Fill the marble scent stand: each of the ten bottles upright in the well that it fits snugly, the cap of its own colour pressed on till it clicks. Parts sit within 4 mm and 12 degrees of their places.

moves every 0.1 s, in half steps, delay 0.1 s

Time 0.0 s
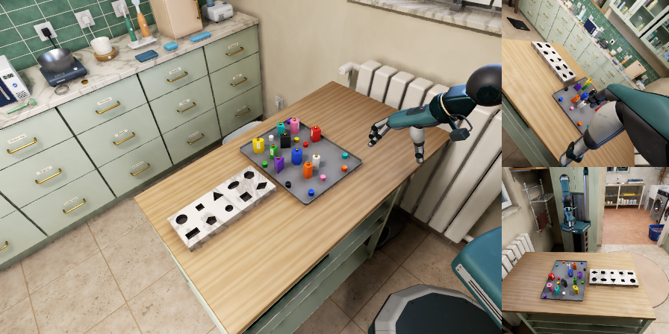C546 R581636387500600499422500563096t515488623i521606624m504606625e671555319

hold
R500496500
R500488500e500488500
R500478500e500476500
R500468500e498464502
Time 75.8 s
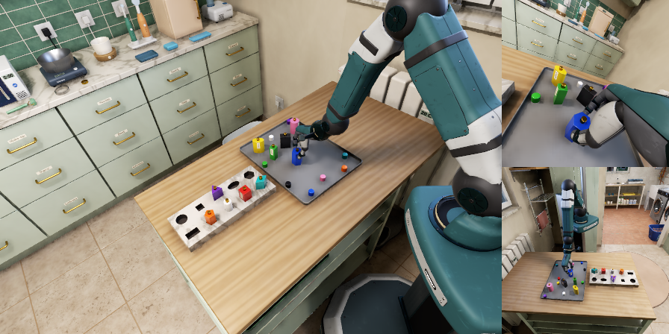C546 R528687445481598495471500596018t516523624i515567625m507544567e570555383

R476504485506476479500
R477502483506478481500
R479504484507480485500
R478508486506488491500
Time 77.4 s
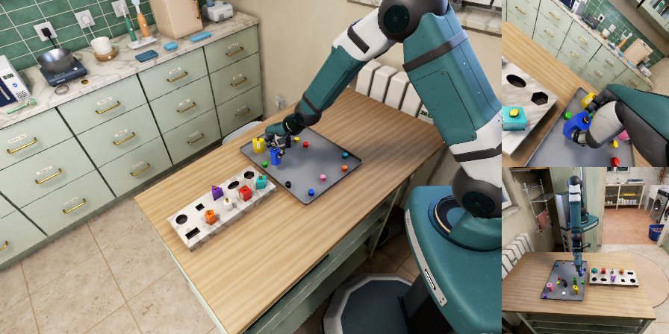C546 R500677433494600495436501577018t515523624i515568625m507544567e562552372

R394502436502486500500
R412502442502488500500
R427504447502492498500
R441504456502496498500
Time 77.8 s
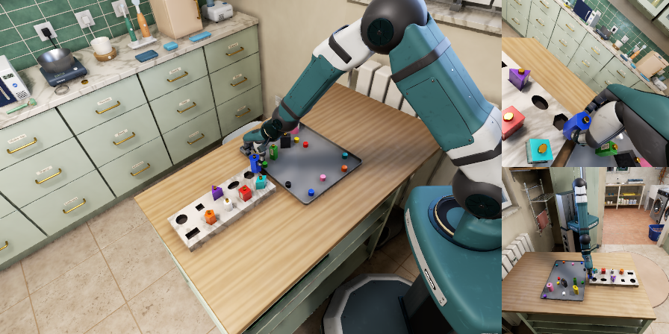C546 R488677428495600494430501571018t515523624i515568625m507544567e555555370

R456506463502498500500
R468504467
hold
hold
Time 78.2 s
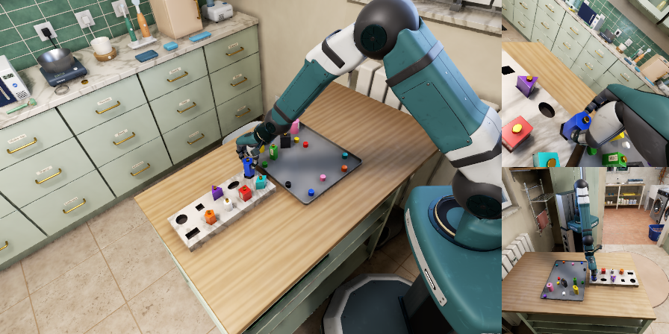C546 R484678426494600494429500570018t515523624i515568625m507544567e553556370

hold
R481506474
R481510474502504500500
R478514475
R481516474
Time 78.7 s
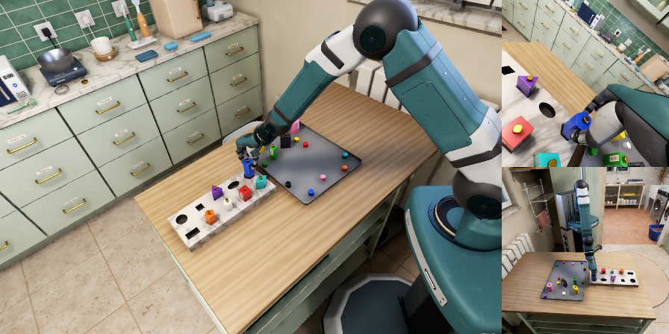C546 R484679426493600494429500571018t515523624i515568625m507544567e553557371

R481518474
R481520474
R480520476
R483522474
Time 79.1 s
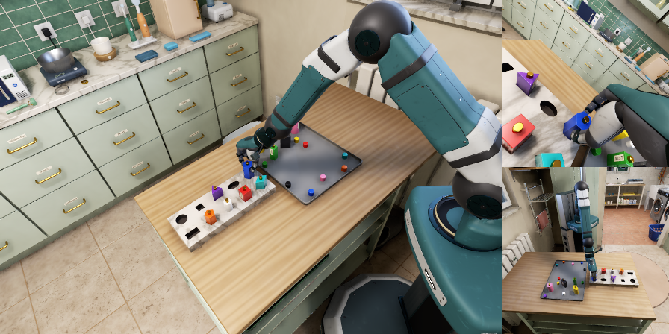C546 R484683426493600494429500571018t515523624i515568625m507544567e551560372

R483520474
R481516474
hold
hold
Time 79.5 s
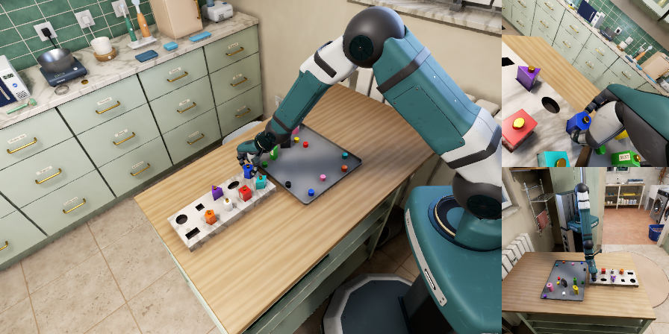C546 R484686426493600494429500571018t515523624i515567625m507544567e550562373

R483504474
hold
Rt500504499i500496499
Rt500501500i500499500
R481502474t500499500i500501500
R481500474t500497500i500503500
R481496474t500495500i500505500
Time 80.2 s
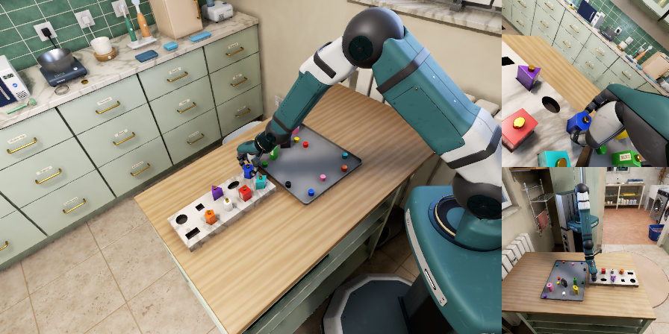C546 R484686426493600494429500571020t515521624i515569625m507544567e550562373

R481488474
R482478476502504498500t500498500i500504500m500500503
R489468484502506498500m500500505
R499462496502510498500i500502500m500500506
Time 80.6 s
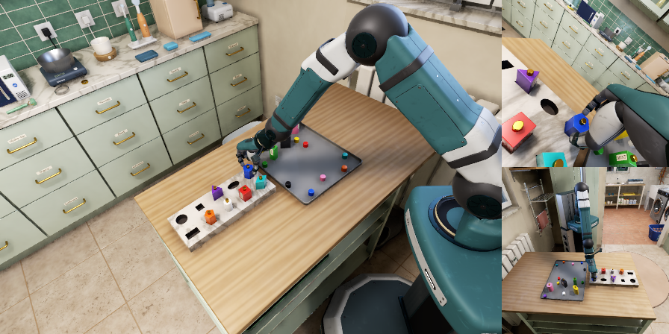C546 R485682427493600494430499572026t515518624i515574625m507544569e552559372

R519470518500520502500
R537482542497530505500
R552494559494540509500m499500501
R558498568491546513500
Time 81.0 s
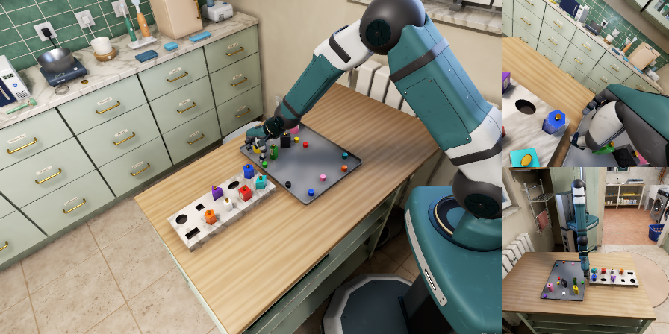C546 R495677439487599492445499583027t515518624i515575625m507544573e558556375

R561502571493550515500m500500501
R561502571495548515500m500500501
R556504566495542513500
R548504556498534510500
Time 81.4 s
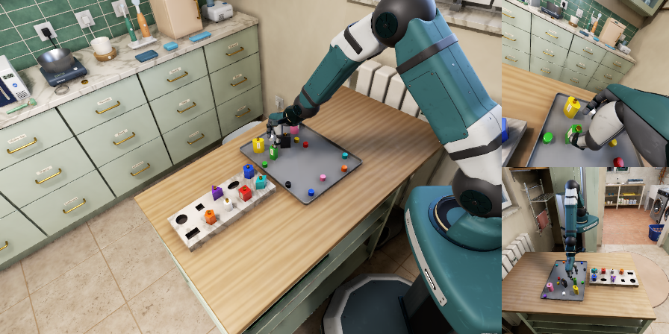C546 R510677456472596493475500597027t515518624i515575625m506544574e566557382

R536504544500526508500
R526504534501520504500
R514504521502514502500
R502504509
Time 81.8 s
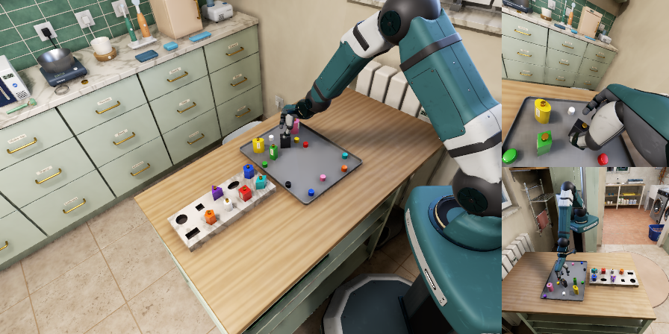C546 R519678466466594496489500599027t515518624i515575625m506544574e569559386

R492504498502504498500
R487502491
R484502489500502498500
hold
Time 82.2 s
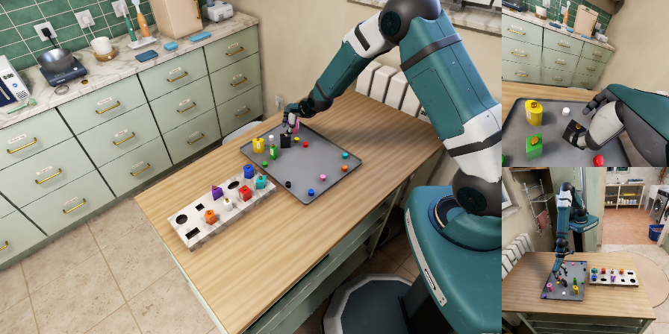C546 R520678467467594496490500599027t515518624i515575625m506544574e570559387

hold
R482514488503500496500t500505500i500496500
R482526488
R482534488501500496500i500495500
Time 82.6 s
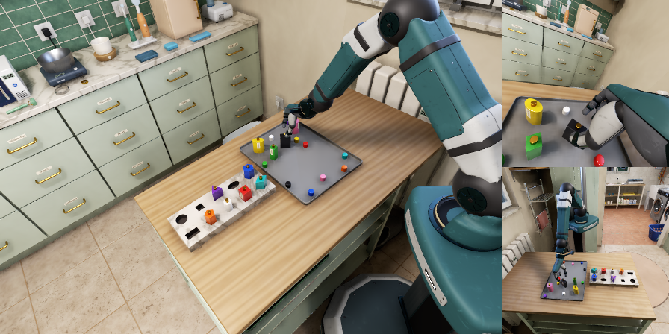C546 R520681467467594497489500599022t515521624i515573625m506544574e569561388

R484532489501500496500t500504500i500496500
R484526487t500504500i500496500
R484518489i500496500
Rt500504500i500495500
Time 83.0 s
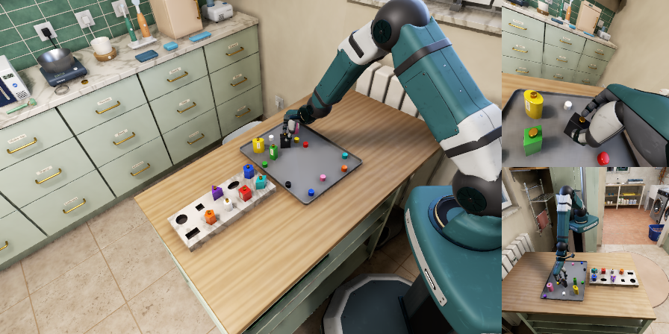C546 R520686468468595496488500599016t515525624i515568625m506544574e568564390

Rt500504500i500495500
R482500486t500504500i500495500
R482500486t500504500i500495500
Rt500504500i500495500
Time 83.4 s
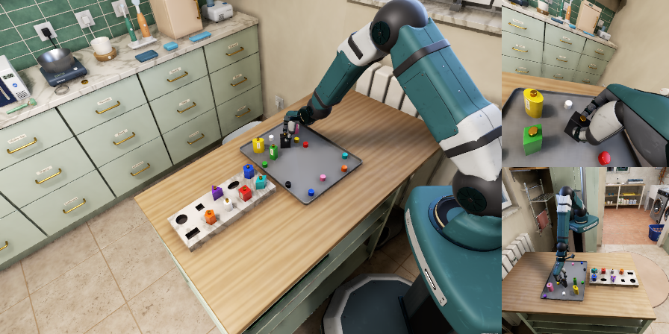C546 R520686468468595496488500599009t515529624i515563626m506544574e568564390

R482500488500502500500t500501499i500498499
R484504487501508506500t500504499i501495498m500500498
R486508487500516512500m500500497
R487508485501520516500t500506499i500495499
R487506485500522518500m500500497
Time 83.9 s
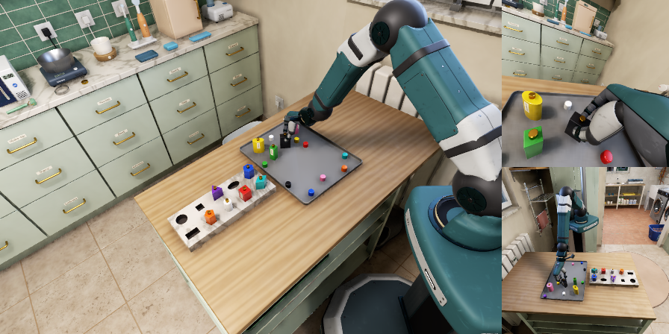C546 R520687468462592498495500600008t515529624i516562625m506544572e568565391

R487506485500520518500m500500497
R487506485500518518500t501505499i501495499m500500497
R486510487502512511500
R484512487501506504500m500500497
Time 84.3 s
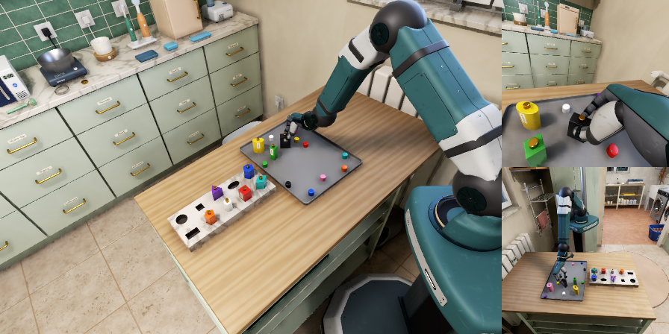C546 R520687467450586504508500600008t514530624i516562625m506544569e568566392

R484512487
R484508489
R482488486
R481462484500500498500
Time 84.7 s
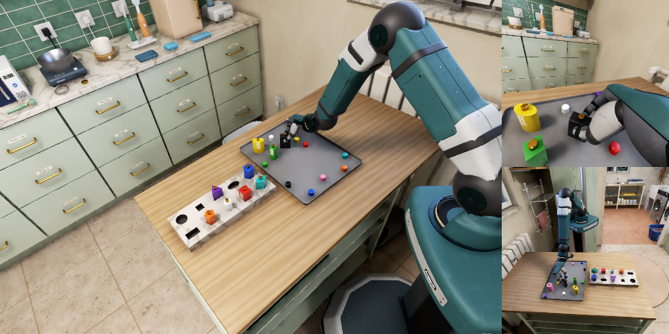C546 R520688467449586505509500600008t516530624i516562625m506544567e568565391

R474436478500498498500
R466418467500496498500
R448412443502492498500
R428416421502486498500
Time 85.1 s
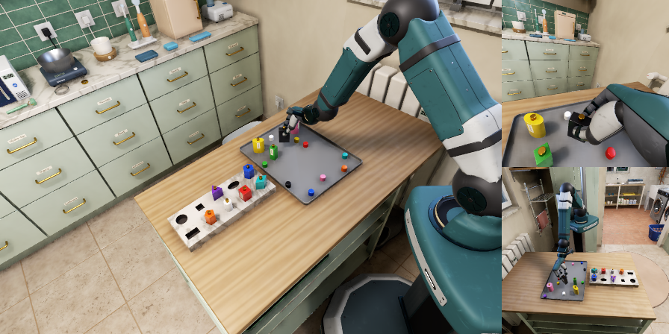C546 R518674464449586503507500600008t515530624i516562626m506544566e570555382

R410434399500482498500
R398454384500478498500
R392476375500476498500
R389490370500476500500
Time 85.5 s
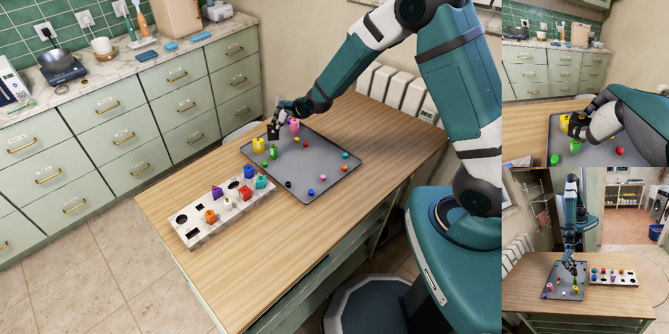C546 R504661447449586496492499600008t515530624i516562626m506544566e569547370

R387498368500476500500
R388502364500474498500
R387502359500474498500
R387502358500474500500
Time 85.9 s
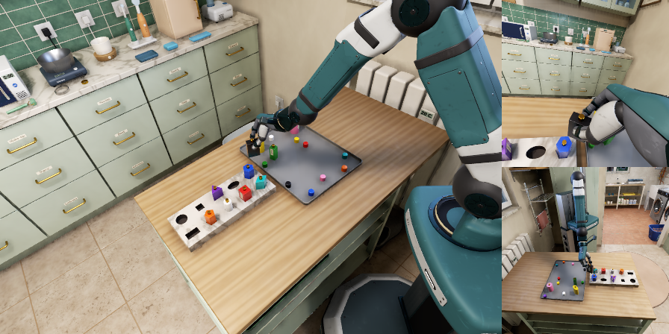C546 R486660425451586486473500596008t515530624i516562626m506544566e562546363

R389502358502476500500
R392504356502476500500
R392504354502476498500
R393508352502476498500
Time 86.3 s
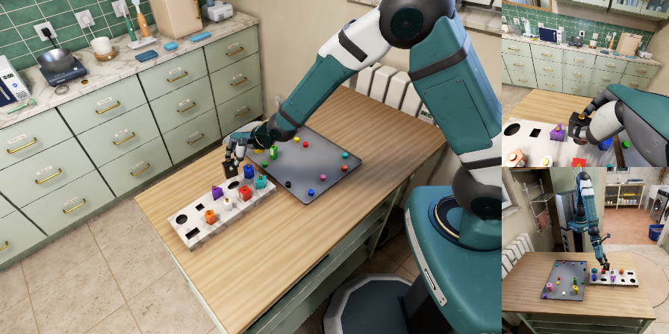C546 R469660403454586477455500589008t515530624i516562626m506544566e555548356

R395516351502478500500
R400524356502480500500
R412538366502482498500
R427550384502486498500
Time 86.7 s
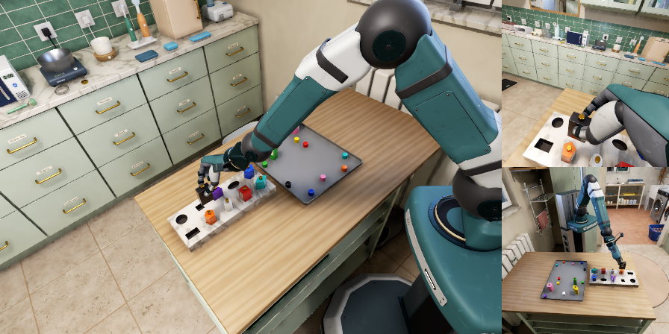C546 R451664382459586469440500580008t515530624i516562626m506544566e545554350

R446558404502492500500
R462558425502496500500
R475550442
R483536454
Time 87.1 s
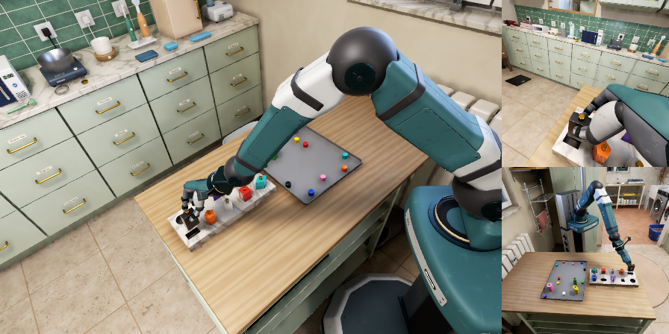C546 R443674372462586466434501575008t515530624i516562626m506544566e536563349

R490520459
R491508462
hold
hold
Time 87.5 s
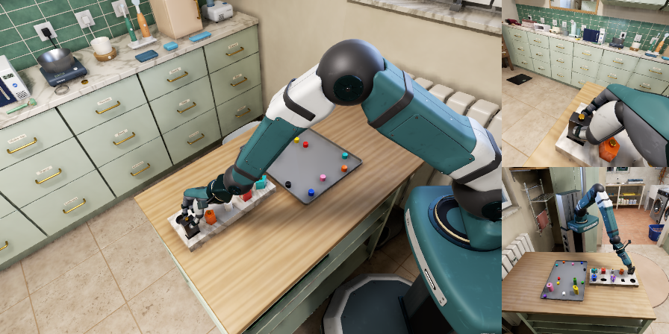C546 R443678371461586466434501575008t515530624i516562626m506544566e535564349

R490506466495510503500
R492512468491516504500
R492516466493514503500
R491516464
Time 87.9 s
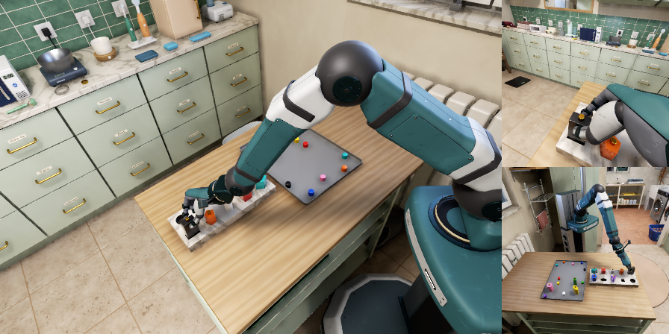C546 R443679372458583464439503579008t515530624i516562626m506544566e534565350

R491518464
R491520464
R491522464
R489522463
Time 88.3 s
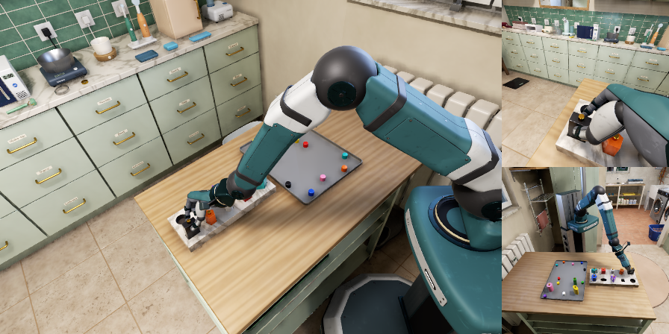C546 R443683372457583463439504579008t515530624i516562626m506544566e533568350

R489520463
R491516464
hold
hold
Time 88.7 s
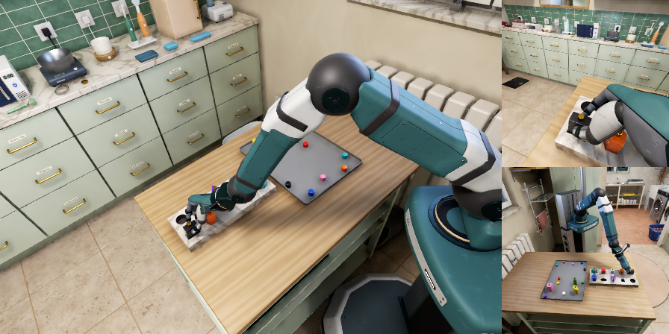C546 R443686372457582463439503579008t516529624i516561626m506544566e531570351

hold
Rt500504499i500497499
R491504464t500501500i500499500
R491502464t500499500i500501500
R491498464t500497500i500503500
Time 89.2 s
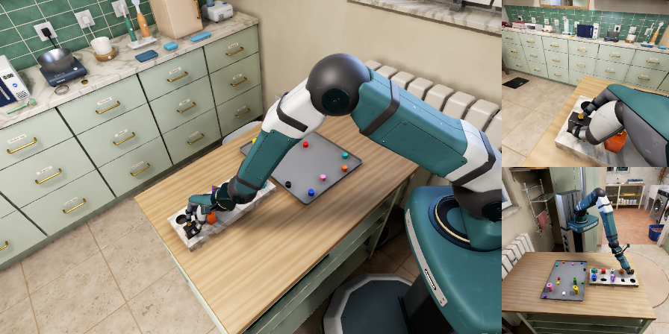C546 R443686372457582463439503579009t516529625i516562626m506544566e531570350

R492486466502504498500t500495500i500505500
R494472470t499488500i499514500m500499503
R503456482505506497500t499491500i499511500m500498504
R518446500505506495500t499495500m500499504
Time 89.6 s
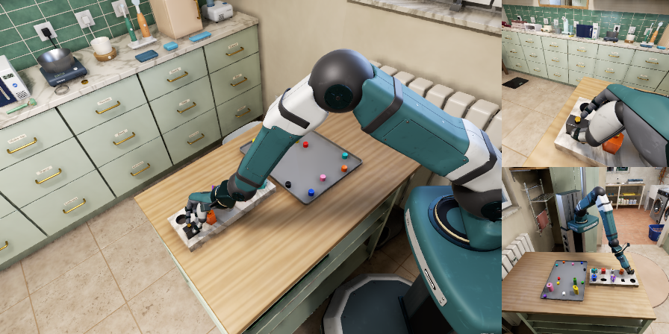C546 R443682373457583464440504580021t516521625i515571626m506543568e534566351

R536448523511504488500m500501505
R549458542516502481500m500501504
R558472558521496476500
R561484565524492472500
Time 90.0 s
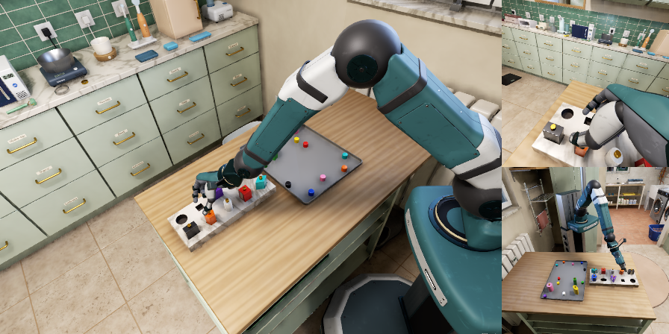C546 R457672389467590471440503580026t515518625i515575626m506543574e545556355

R560492569526488472500
R561498571528484471500
R561502573528482473500
R561502575528480473500
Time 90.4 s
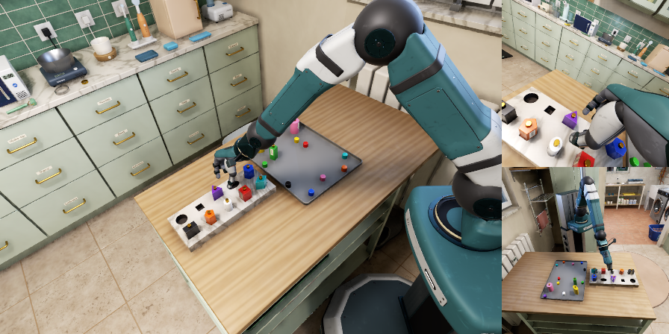C546 R471671407484597483432502573026t515518625i515575626m506543574e552553362

R561504575529480475500
R560506577529482477500
R560508577526486481500
R557510574524490482500
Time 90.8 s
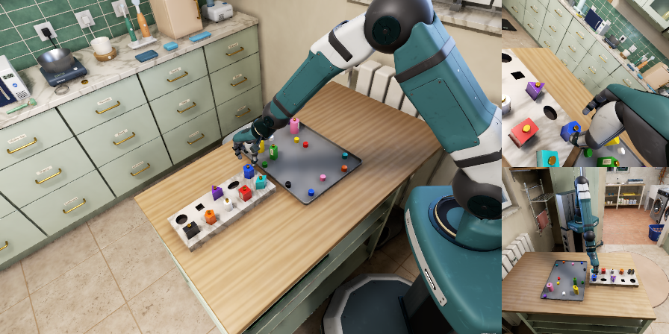C546 R488671428501600500422501563026t515518625i515575626m506543574e558553369

R550514565521494486500
R544516556516498489500
R532518543512502490500
R520520531507504493500
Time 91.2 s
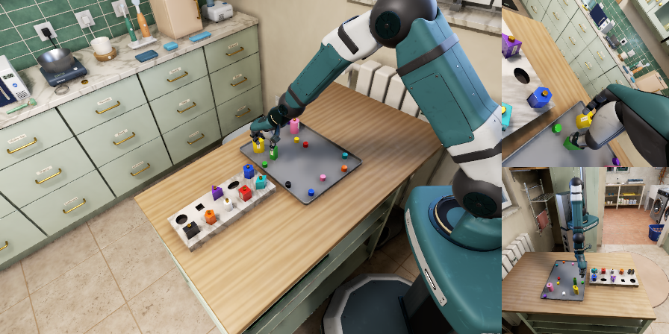C546 R502674446509599512419500559026t515518625i515575626m506543574e562555376

R507522516
R498522502503504496500
R489512492502504498500
R483504484
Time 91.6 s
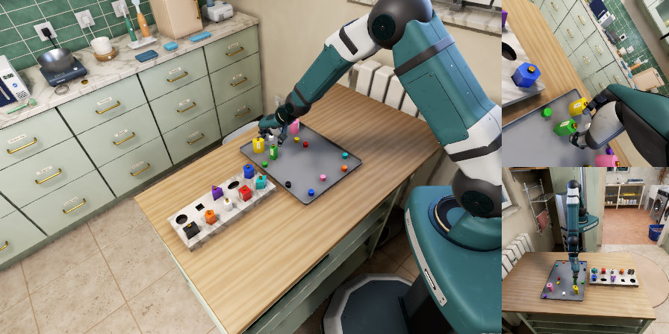C546 R507678452511599513420501560026t515518625i515575626m506543574e562557379

hold
hold
R481514482t500506500i500494500
R481528482
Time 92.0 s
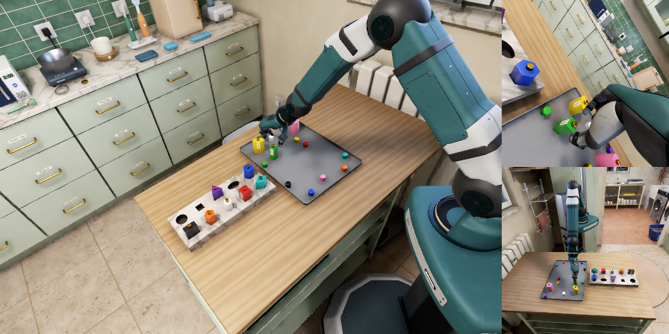C546 R507679452511599513421500561025t515519625i515574626m506543574e562558380

R481536482t500506500i500494500
R481534482t500505500i500494500
R481526482t500505500i500494500
R481516482t500505500i500494500
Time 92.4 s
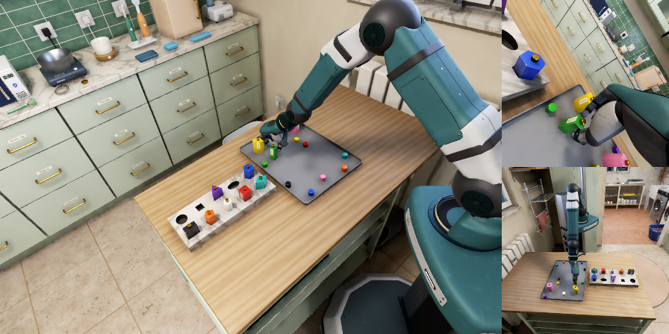C546 R507686452511599513421500561013t515526625i515566626m506543574e560561382

Rt500505500i501494500
Rt500505500i501493500
Rt500502499i500497499
R481502482500504500500t500505498i500493498m500500498
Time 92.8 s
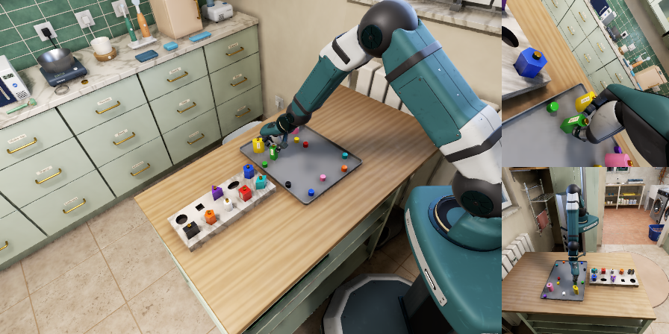C546 R507686452511599513421500561009t515529625i516563626m506543574e559562383

R481504482497510504500t500506498m500500497
R481506484493518507500t500508498i501493498m500500497
R483506484490524508500t501507499m500500497
R482504486490526510500
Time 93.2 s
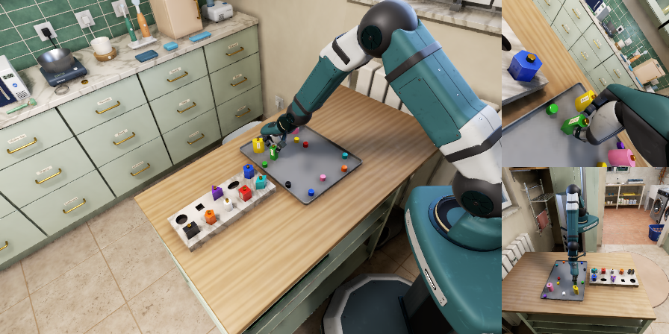C546 R507687452506600507427500569008t514529624i515562626m506544571e559562383

R484504487490528510500m500500497
R485504485489528512500
R485504485489530514500m500500497
R485504485489530514500
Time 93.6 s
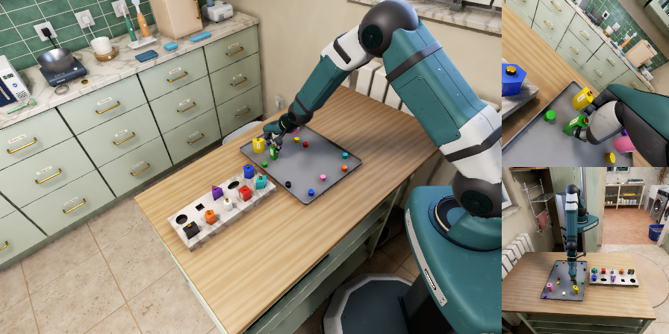C546 R507687452497600498442500581009t514529625i515561626m507544568e560562384

R487504485491530515500
R487504485491530516500
R487504483493530517500
R485504483492530519500
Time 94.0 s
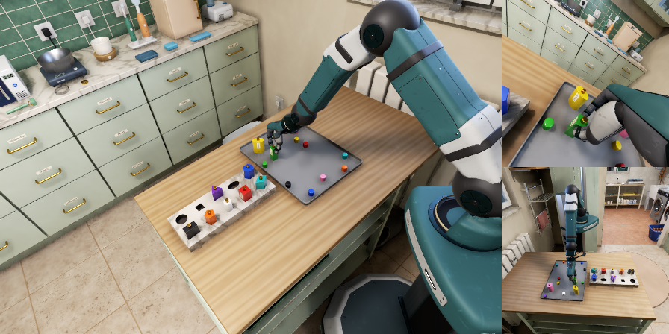C546 R507687452483598493459500591008t515529625i515562626m507544567e561562384

R485504483494530519500
R485504483494528519500
R487504483496526520500
R487504483496526520500
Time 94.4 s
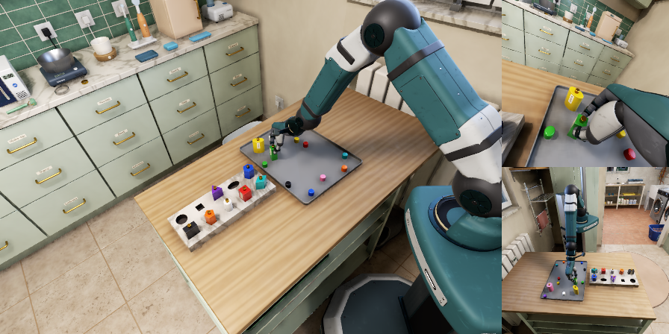C546 R508687452465594493480500598009t515529625i515562626m507544567e561562385

R485504483497524518500
R483506482499520516500
R483508482500512510500
R483510484
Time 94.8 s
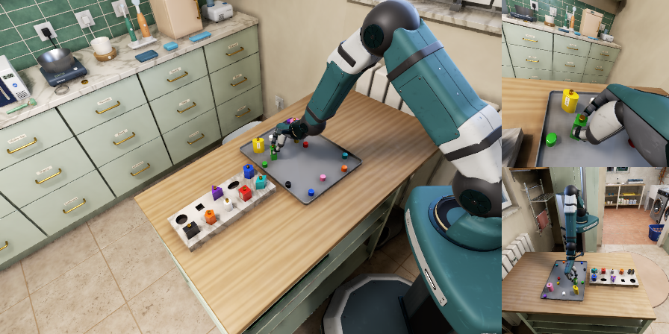C546 R508687452455589496490500600009t515529625i515562626m507544567e561563386

R481512484
R481508482
R479490482
R476466479
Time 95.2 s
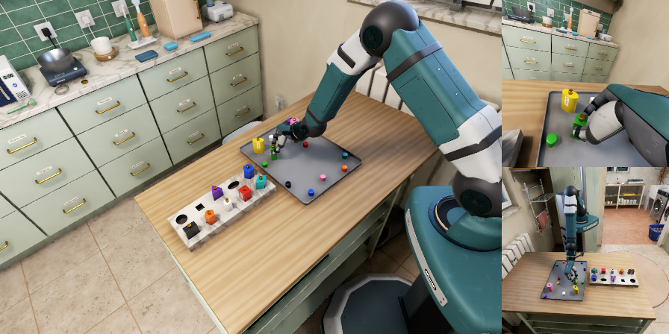C546 R508687452455589495490500600009t516529625i515561625m507544567e562563385

R465442469502498498500
R452430454502494498500
R426430432502488498500
R403438412500482498500
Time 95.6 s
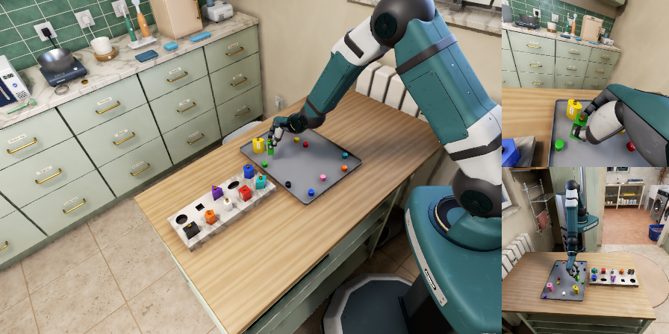C546 R502674447455589493485500599009t516529625i515561625m507544567e563554377

R390450397500478498500
R383464389500478498500
R380478383500476498500
R377486378502476498500
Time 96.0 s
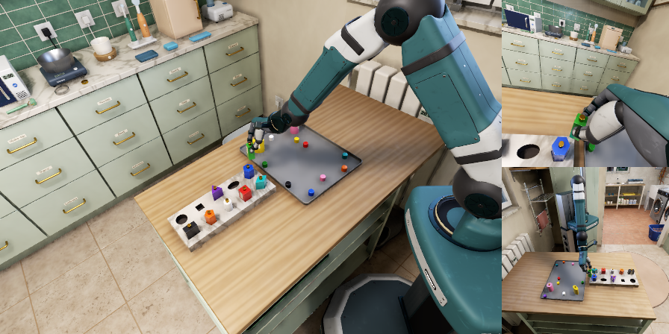C546 R483666430458589485468500595009t516529625i515561625m507544567e559551368

R378490376502476500500
R380496374502478500500
R380506374502478500500
R384514375502480498500
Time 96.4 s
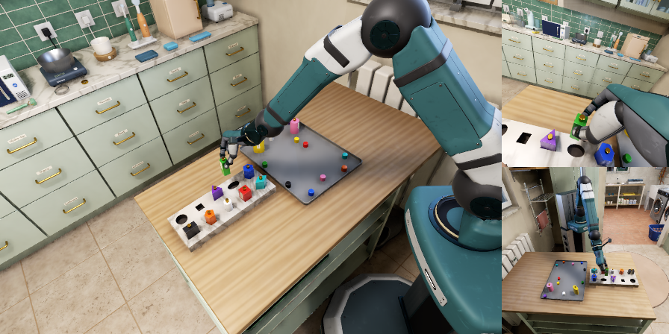C546 R460665409461589477450500586009t516529625i515561625m507544567e551554361

R397526384502484498500
R413536395502488500500
R433546415502492500500
R452550433502496500500
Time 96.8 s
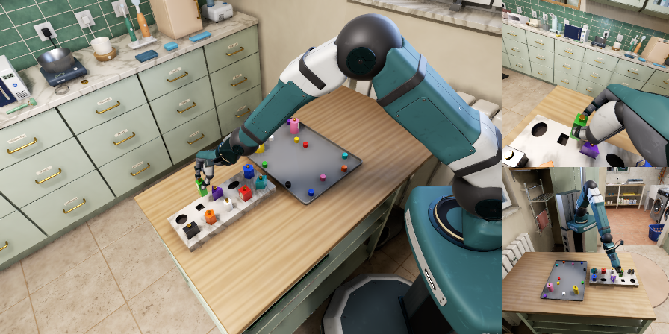C546 R447671397463589473442500581009t516529625i515561625m507544567e541561358

R468544447
R478532457
R485518462
Rt502508498i501495499
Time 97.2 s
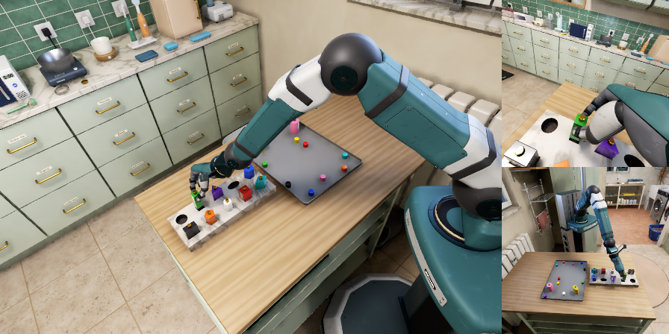C546 R445678395463589472441500580009t516529625i515561625m507544567e537566358

R486502467504502499500
hold
hold
R490502467
